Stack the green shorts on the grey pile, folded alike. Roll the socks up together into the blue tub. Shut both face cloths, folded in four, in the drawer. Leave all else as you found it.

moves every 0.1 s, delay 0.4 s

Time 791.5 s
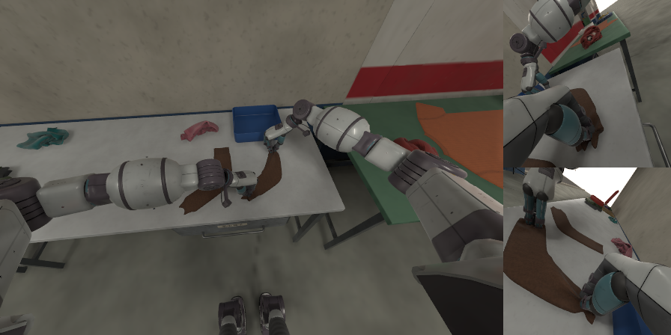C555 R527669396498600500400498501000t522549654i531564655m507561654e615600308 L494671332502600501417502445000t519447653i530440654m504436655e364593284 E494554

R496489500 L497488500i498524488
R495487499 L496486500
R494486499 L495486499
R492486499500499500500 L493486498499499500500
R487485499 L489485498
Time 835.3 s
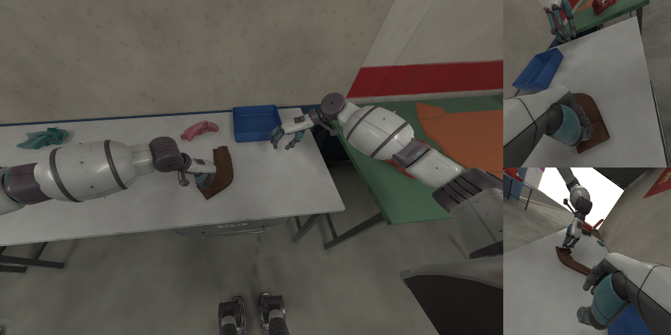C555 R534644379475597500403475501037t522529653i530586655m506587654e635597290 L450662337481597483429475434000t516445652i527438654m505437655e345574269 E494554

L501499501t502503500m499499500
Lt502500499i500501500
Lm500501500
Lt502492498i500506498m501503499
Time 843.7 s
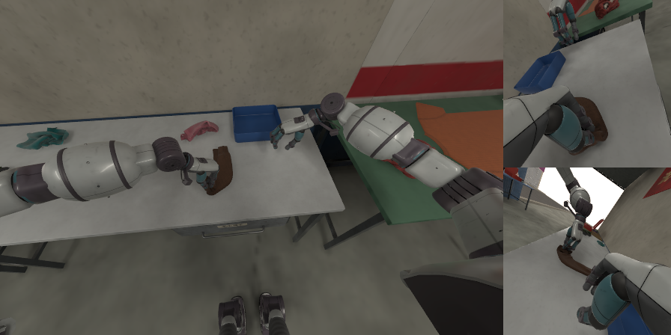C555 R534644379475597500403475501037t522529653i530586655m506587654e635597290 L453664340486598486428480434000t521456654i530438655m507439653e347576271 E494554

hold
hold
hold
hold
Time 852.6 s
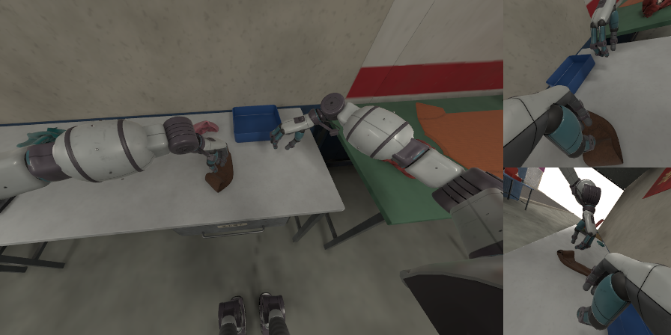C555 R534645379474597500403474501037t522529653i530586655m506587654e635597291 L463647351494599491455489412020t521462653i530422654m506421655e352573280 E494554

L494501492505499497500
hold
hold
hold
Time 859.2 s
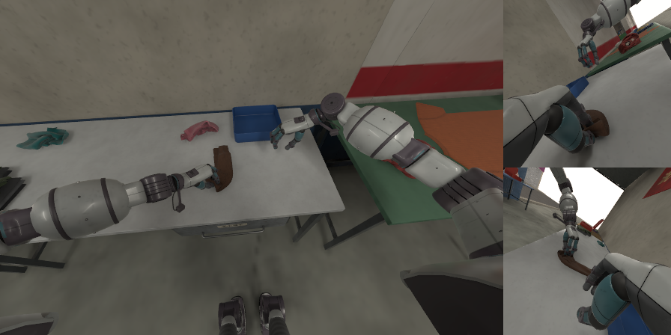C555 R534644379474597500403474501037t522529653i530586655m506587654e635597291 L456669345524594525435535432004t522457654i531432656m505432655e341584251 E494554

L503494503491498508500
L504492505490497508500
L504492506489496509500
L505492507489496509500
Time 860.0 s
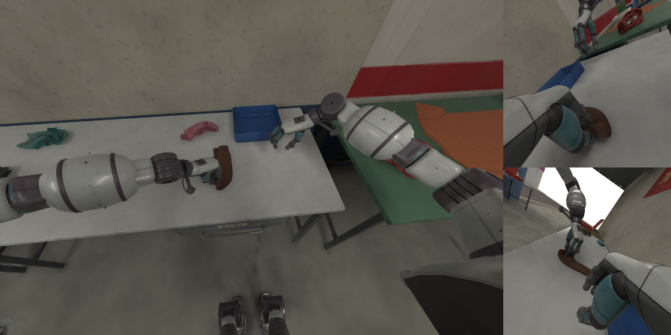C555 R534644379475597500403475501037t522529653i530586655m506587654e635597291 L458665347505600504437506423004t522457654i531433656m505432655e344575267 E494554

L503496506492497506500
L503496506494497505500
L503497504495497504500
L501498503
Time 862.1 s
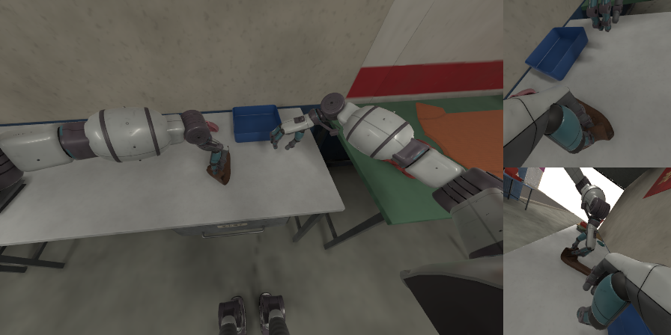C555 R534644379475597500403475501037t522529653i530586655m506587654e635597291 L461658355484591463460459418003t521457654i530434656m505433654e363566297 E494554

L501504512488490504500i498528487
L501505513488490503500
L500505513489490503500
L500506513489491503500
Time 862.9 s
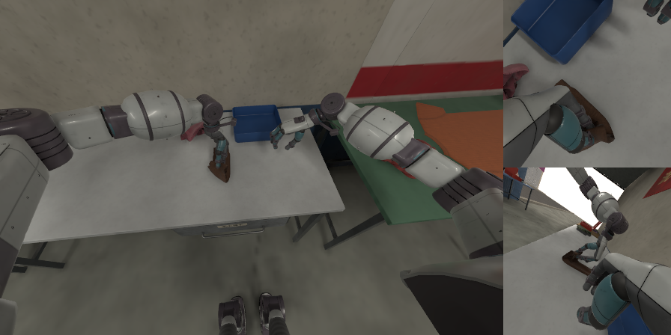C555 R534644379475597500403475501037t522529653i530586655m506587654e635597290 L463658364489571431488430430002t520458654i530436655m504434654e381568311 E494554

L499508508495494500500
L499507508495494501500
L499506507495495501500
L499506506496496500500e510502504
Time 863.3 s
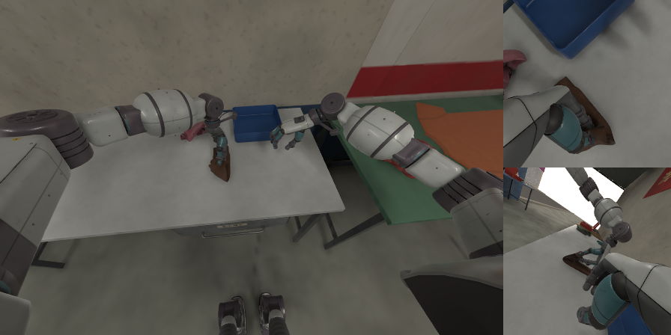C555 R534644379475597500403475501037t522529653i530586655m506587654e635597290 L463660368497562422497422438002t520458654i530436655m504434654e389571314 E494554

hold
L499501502500499500500
hold
hold
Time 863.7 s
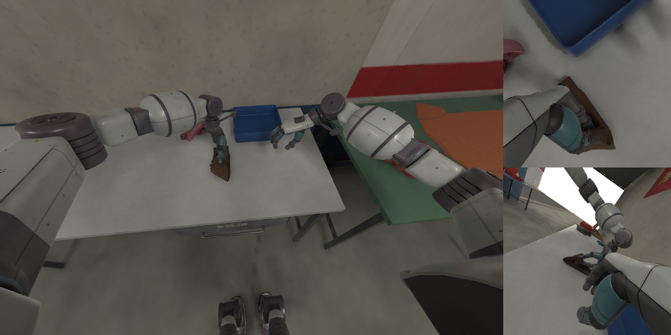C555 R534644379475597500403475501037t522529653i530586655m506587654e635597290 L463664371505554416503416446002t520458654i530436655m504435654e394575316 E494554

L500499500m502512494
L500498501t505468488i499517492m502506496
L500497502t503489496i500499498m502495499
L500497502t502503499i499486499m501487500
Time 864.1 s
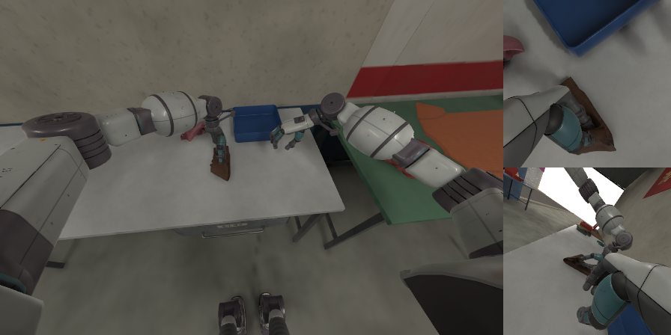C555 R534644379474597500403474501037t522529653i530586655m506587654e635597291 L463665372507553415504415447002t520458654i530436655m504435654e395575317 E494554

L500498502t502506500i498484500m501488501
L500498501t501508500i499487499m500491501
Li500494500m500496500
Lt500501500i500501500m500500499
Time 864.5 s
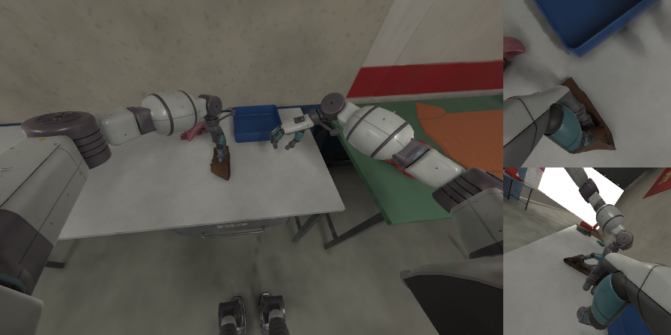C555 R534644379474597500403474501037t522529653i530586655m506587654e635597290 L463664373507553415504415447005t520457653i531432655m506430654e395574317 E494554

Lm500501500
hold
hold
hold
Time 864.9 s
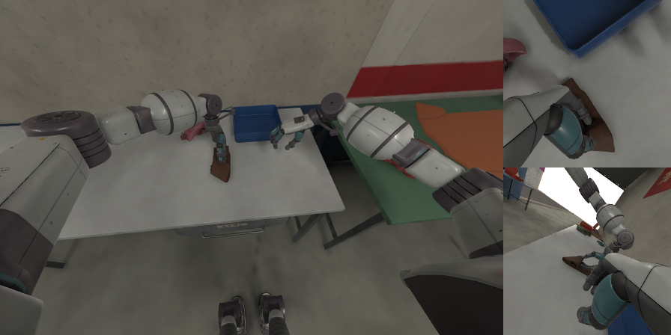C555 R534644379474597500403474501037t522529653i530586655m506587654e635597290 L463663373507553415504415447025t522464653i530418654m506419654e396574317 E494554

L499498506
L498496512502500500500
L499494515503500500500
L499494513503500500500
L499493511503500501500
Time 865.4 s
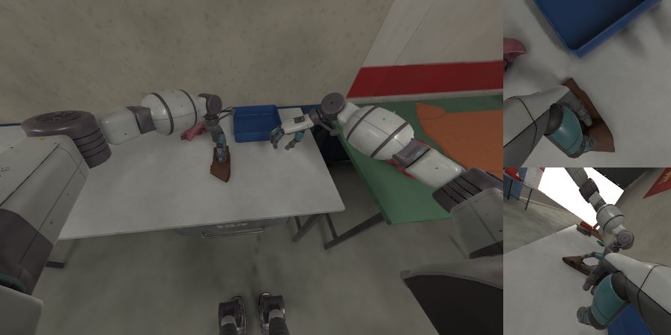C555 R534644379474597500403474501037t522529653i530586655m506587654e635597291 L463663373507553415504415447022t522463653i530421655m506420655e396574317 E494554

L499492509504500501500
L500489504508501501500
L499487498512502501500
L500483495515503500500e470481489
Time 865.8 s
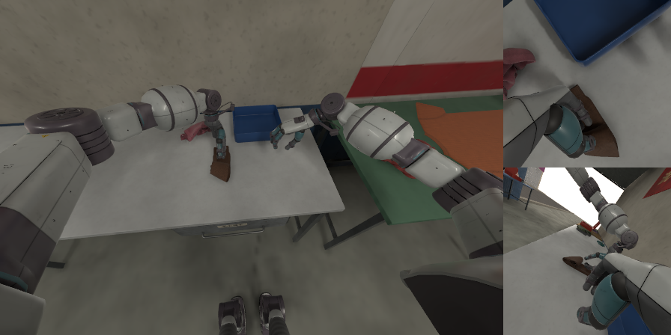C555 R534645379474597500403474501037t522529653i530586655m506587654e635597290 L462661379507556417505417444022t522463653i530421655m506420655e397573318 E494554

L501480493516503500500
L502479491517503500500
L502481489518503500500
L501485488518503501500
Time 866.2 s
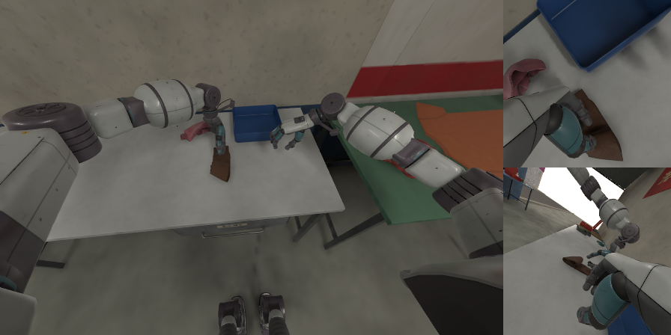C555 R534645379474597500403474501037t522529653i530586655m506587654e635597290 L462656381504567426504426433022t522463653i530421655m506420655e393569317 E494554

L501489488518503501500
L501494486518503500500
L500498485518502499500e475498480
L499499484517502498500e477500479
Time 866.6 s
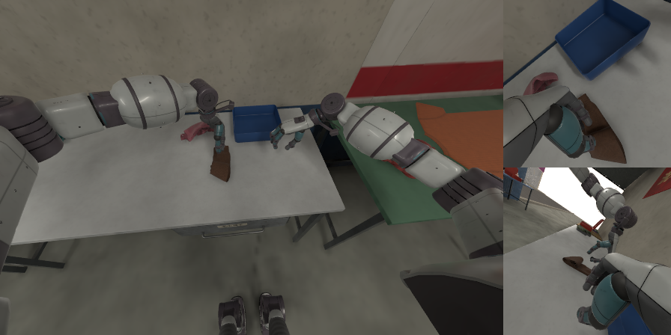C555 R534644379474597500403474501037t522529653i530586655m506587654e635597290 L463649378501582443501443418022t522463653i530421655m506420655e379561311 E494554

L498500483516503499500e478503479
L498500484515503499500e481506479
L498502483514502499500e483509480
L498500485513502499500e485508481
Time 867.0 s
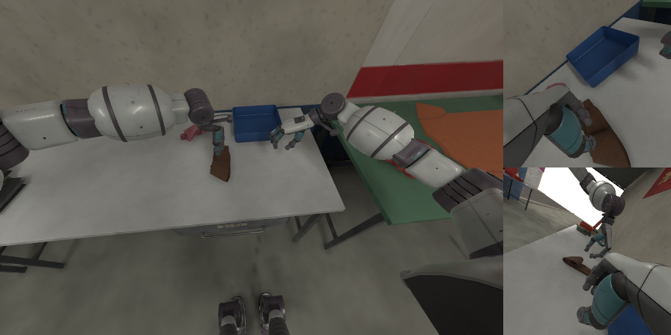C555 R534644379474597500403474501037t522529653i530586655m506587654e635597290 L463646373499596471498471404022t522463653i530421655m506420655e368559303 E494554

L498502485511502499500e487509483
L497502486510501500500
L498501488509501500500
L498501489508501500500
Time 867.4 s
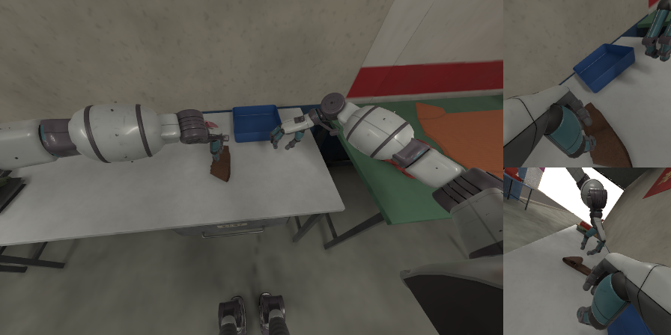C555 R534644379474597500403474501037t522529653i530586655m506587654e635597291 L462646367500600494494494400022t522463653i530421655m506420655e360561294 E494554

L499501490507501499500
L499501493
hold
hold
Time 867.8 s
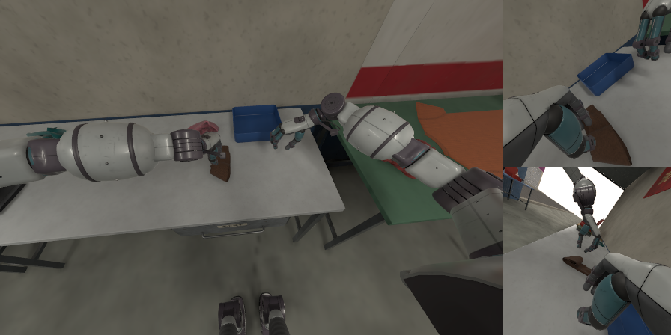C555 R534644379474597500403474501037t522529653i530586655m506587654e635597290 L461646362501600508491508401022t522463653i530421655m506420655e355565287 E494554

hold
L500504499501500500500t500502500i500498500m500499500
L501507497503500500500t500505500i500495500m500495500
L501511496503499500500t500509500i500492500m500492500
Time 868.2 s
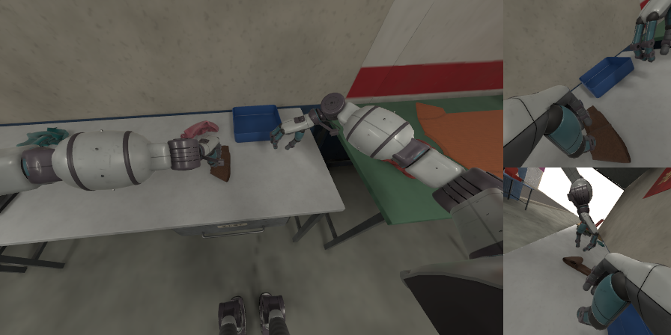C555 R534644379474597500403474501037t522529653i530586655m506587654e635597291 L461647360501599513491513401022t522463653i530421655m506420655e353567284 E494554

L501512496504498500500t500510500i500490500m500490500e502509499
L501514496505498500500t500511500i500489500m500489500
L502517496505499500500t500509500i500491500m500491500
L501519497506498500500m500495500
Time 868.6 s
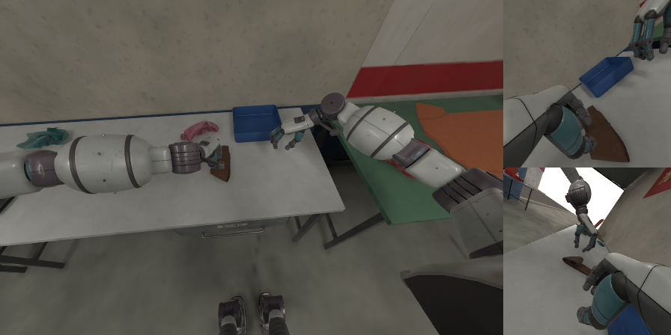C555 R534644379474597500403474501037t522529653i530586655m506587654e635597290 L461649359501599515491516402029t522467653i530417655m506417655e353568283 E494554

L500519498506498500500
L500519499504499500500e504514498
L500518500502499500500e504510500
L500515502e503508501
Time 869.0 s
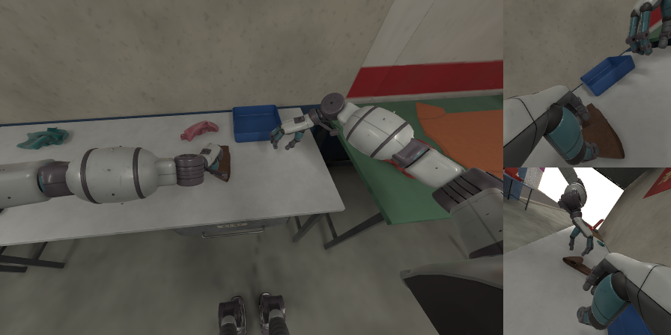C555 R534645379474597500403474501037t522529653i530586655m506587654e635597291 L461655358501598522493522403053t521479653i530405655m506405655e353574282 E494554

L501513502e502507500
L500511502e502505500
L500508502e502503500
L500505500e501502500
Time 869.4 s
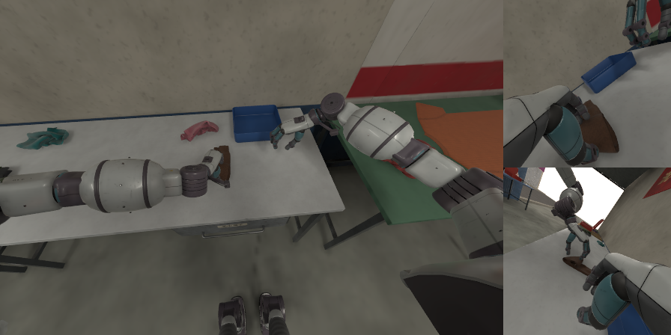C555 R534644379474597500403474501037t522529653i530586655m506587654e635597291 L461663358500596527496527404056t521480653i530404655m506404655e355580281 E494554

hold
hold
hold
hold
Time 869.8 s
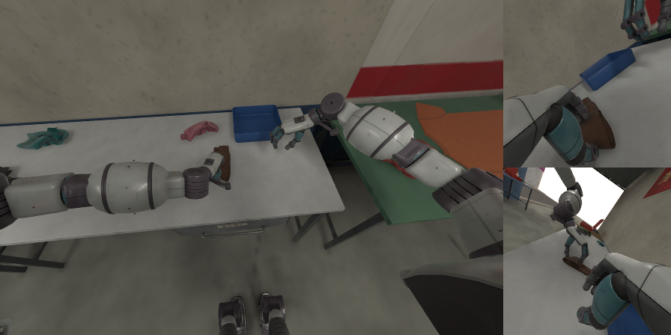C555 R534645379474597500403474501037t522529653i530586655m506587654e635597291 L462667359501596527496527404056t521480653i530404655m506404655e356583282 E494554

hold
L500501501
L500503501
L500505501
L500504501
L500504501
L500503501
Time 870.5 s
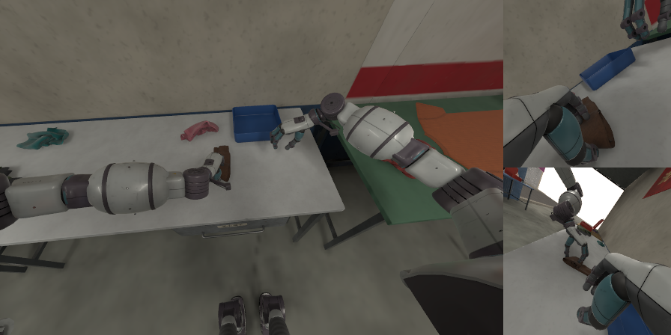C555 R534645379474597500403474501037t522529653i530586655m506587654e635597291 L462668359501596527496527404056t521480653i530404655m506404655e356583281 E494554

hold
L499502501
hold
hold
L500502500
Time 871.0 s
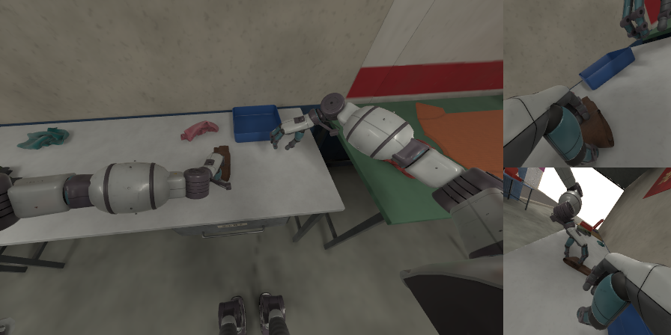C555 R534645379474597500403474501037t522529653i530586655m506587654e635597291 L462668359501596527496527404056t521480653i530404655m506404655e357583282 E494554

L500502500501500500500t500495500i500503500m500503500
L500503501502500500500t500493500i500505500m500505500
Li500505500m500505500
L500503501502500500500t500496500i500505500m500505500
L500503502502500499500t500496500i500505500m500505500
L499503502502500499500i500505500m500505500
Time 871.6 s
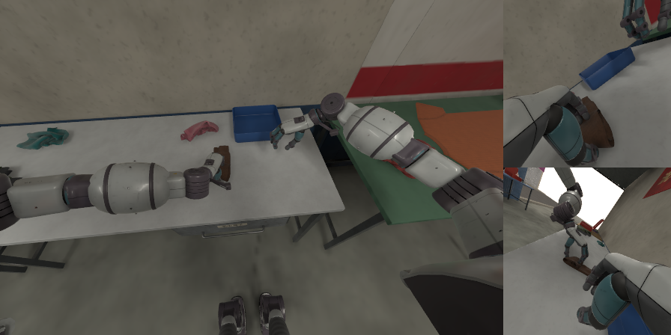C555 R534645379474597500403474501037t522529653i530586655m506587654e635597291 L462668359501596527496527404055t521480653i530404655m506404655e357583282 E494554

L499503502502500500500t500497500i500505500m500505500
L500503501502500500500t500497500i500506500m500505500
L500503501503500500500t500496500i500506500m500505500
Li500506500m500506500
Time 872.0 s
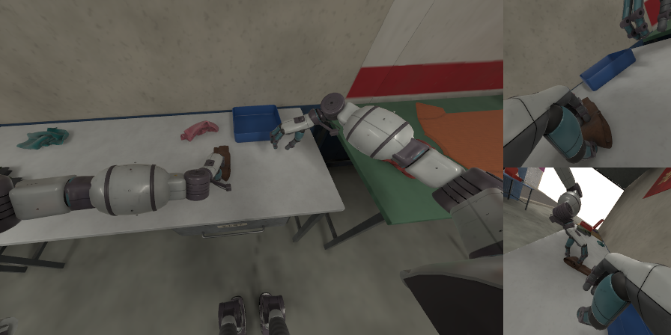C555 R534644379474597500403474501037t522529653i530586655m506587654e635597291 L462669360501596530496530405042t521473653i529411655m506411655e357584281 E494554

L500503501502500500500t500496500i500506500m500506500
L500503502502500500500t500496500i500506499m500506499
L500503501502500500500t500496500i500507499m500506499
L500503501502500500500t500496500i500506500m500506500
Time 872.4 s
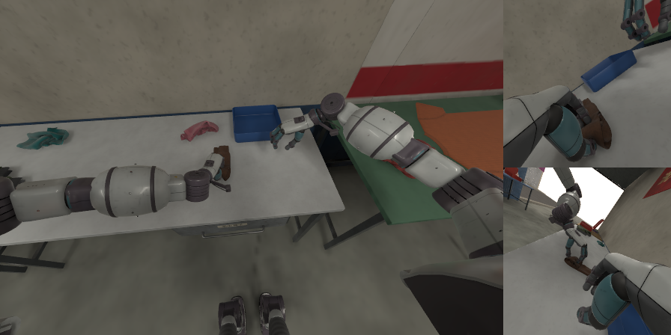C555 R534645379474597500403474501037t522529653i530586655m506587654e635597291 L462669361501595532496533406032t521469653i529417655m506416655e357586280 E494554

L500503501502500500500t500496500m500505500
L500503501502500499500t500496500i500506500m500506500
Lt500495500i500507499m500507499
L499504501502500500500t500495500i500508499m500507499
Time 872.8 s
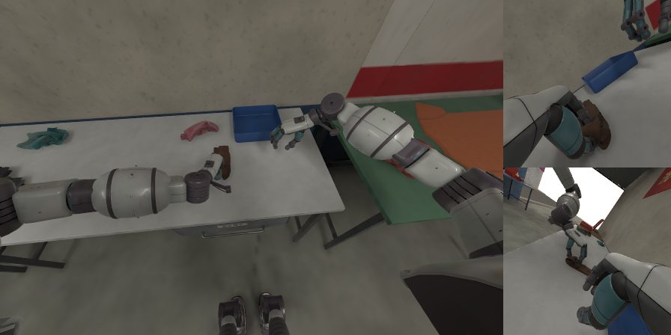C555 R534645379474597500403474501037t522529653i530586655m506587654e635597291 L462669361501594535496535406021t521465653i529423655m506423654e357587280 E494554

Lt500499500i500508499m500507499
L500504501502500500500t500493498i500506498m500504498
Lt501478493i500515494m501509496
L499504500501500500500t503464487i499523490m501513494
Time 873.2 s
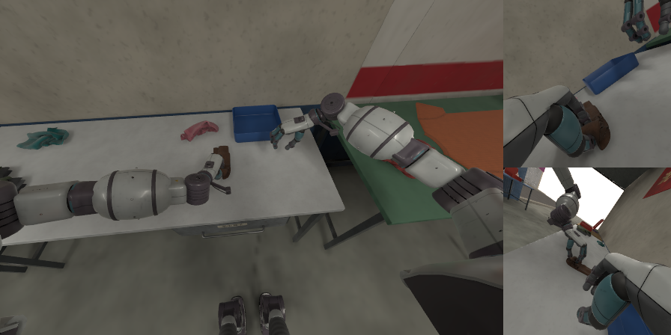C555 R534644379474597500403474501037t522529653i530586655m506587654e635597291 L462669362502593538496538407014t522463654i529428656m506427656e357587279 E494554

L499503501501500500500t504461484i499526488m501514493
hold
hold
Lm502513493
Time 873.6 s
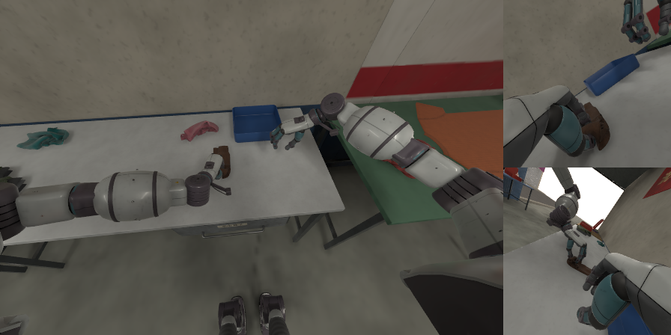C555 R534645379474597500403474501037t522529653i530586655m506587654e635597291 L462669362502592540496540409009t522461653i530431655m505430655e357589279 E494554

Lt504463484i500527488m502514493
L500503499
hold
hold
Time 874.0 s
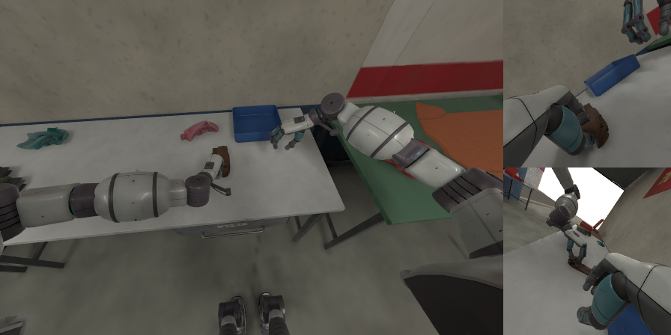C555 R534644379474597500403474501037t522529653i530586655m506587654e635597291 L462669363502591541496541409006t522458653i529431655m505432655e357589278 E494554

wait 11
L500500501497499500500
L500500502494499500500
L500499502492499500500
L500498502490499500500
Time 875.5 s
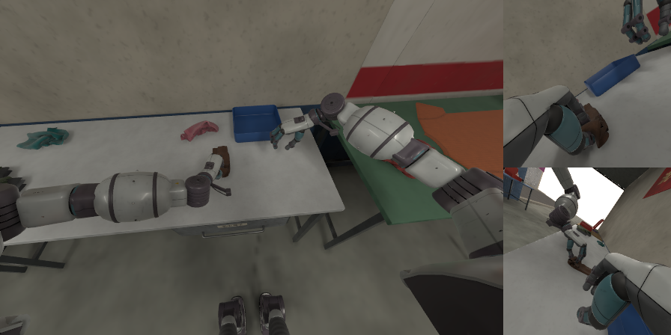C555 R534644379474597500403474501037t522529653i530586655m506587654e635597291 L462669362502591541496541409006t522458653i529431655m507432655e357589278 E494554

L500496504489498500500
L500495505487498500500
L500493506485498500500e505480517
L500492507484498500500t504462484e506477519
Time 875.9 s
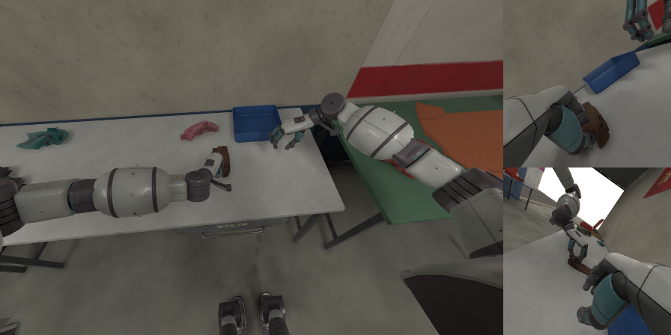C555 R534644379474597500403474501037t522529653i530586655m506587654e635597291 L462668363501594534497534406006t522458653i529431655m507432655e357587280 E494554

L500492508484498500500
L500492509484498500500i500527488m500514494
L500491509485498500500
L500491509486498500500
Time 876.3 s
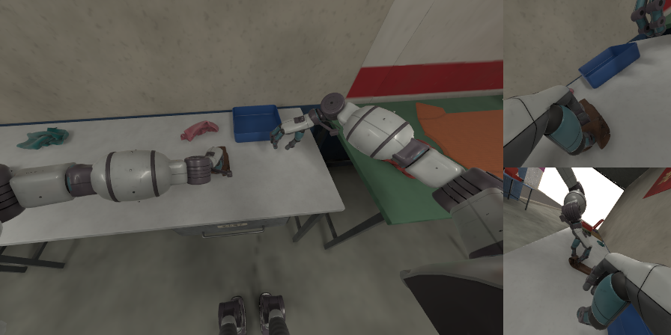C555 R534644379474597500403474501037t522529653i530586655m506587654e635597291 L462666364501598517499517402005t522458653i529432655m507432654e359581285 E494554

L499493508488499500500t504460483i499527487m501514493
L500494507490499500500
L500496506492499500500e507490511
L499497506493499500500
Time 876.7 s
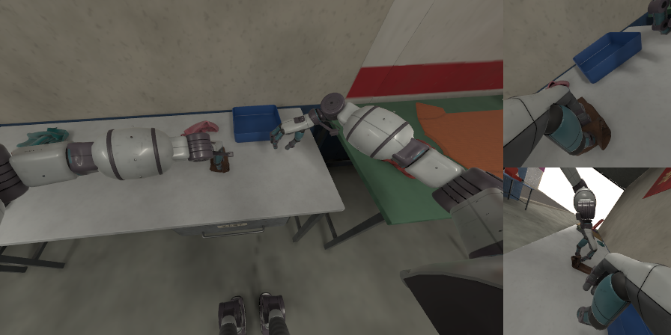C555 R534645379474597500403474501037t522529653i530586655m506587654e635597291 L462663367501600492503492400005t522459654i530433655m506433655e362573292 E494554

hold
hold
hold
hold
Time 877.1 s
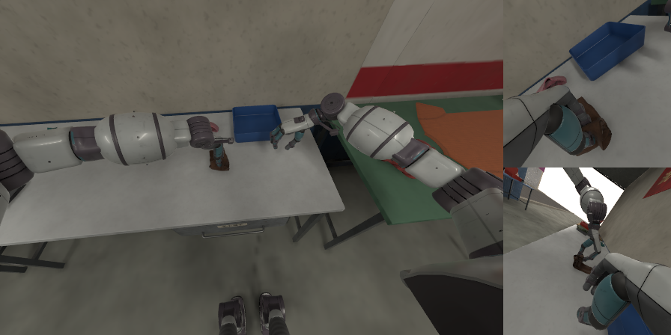C555 R534644379475597500403475501037t522529653i530586655m506587654e635597290 L462660369501598478504478403005t522459654i530433655m507434655e365569297 E494554

L501500500499500500500
hold
L500500500
hold
